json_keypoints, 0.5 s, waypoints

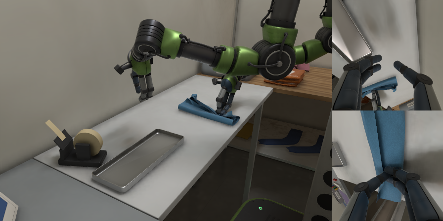R 315 93 28, 3 53 -85, -5 -85 -53, 0, tips 0 -3 145, 12 2 145, -12 1 146. L 466 386 153, 17 -20 -96, 90 -35 24, 26, tips 0 22 145, 12 -21 147, -12 -21 147. Base. Camera -139 1041 470, 56 -73 -39, -79 -61 1
{"right": {"points": [310.8, 30.1, 129.6, 315.3, 101.8, 33.0, 314.3, 84.8, 22.5], "thumb": [0.0, -2.8, 144.5], "index": [11.5, 2.1, 145.2], "middle": [-11.5, 1.4, 146.1]}, "left": {"points": [444.9, 410.6, 268.3, 486.4, 378.0, 158.1, 444.9, 394.2, 147.2], "thumb": [0.0, 21.9, 145.3], "index": [11.5, -21.0, 146.6], "middle": [-11.5, -21.2, 146.9]}, "base": [0.0, 0.0, 0.000]}

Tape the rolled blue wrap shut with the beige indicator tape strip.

{"right": {"points": [310.8, 30.0, 127.7, 315.1, 101.7, 31.1, 314.1, 84.8, 20.5], "thumb": [0.0, 6.5, 140.0], "index": [11.5, -3.6, 142.3], "middle": [-11.5, -6.0, 142.6]}, "left": {"points": [494.0, 559.3, 290.6, 521.9, 546.5, 172.5, 479.8, 530.3, 172.9], "thumb": [0.0, 21.7, 145.2], "index": [11.5, -20.5, 146.7], "middle": [-11.5, -21.3, 146.9]}, "base": [-0.2, 0.2, 0.000]}
